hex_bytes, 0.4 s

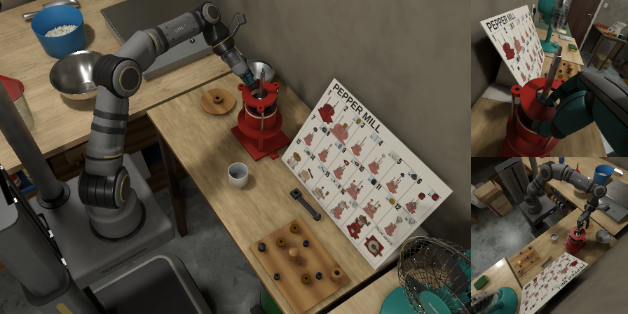R 48 964 955, 48 87 13, 26 0 -97, 18, tips 12 18 105, 13 61 105, 5 36 63. Base. Camera 1183, 0 81 58, 100 0 0

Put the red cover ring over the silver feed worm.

7E480E86F800800800C48800800800800800800800800800800800800
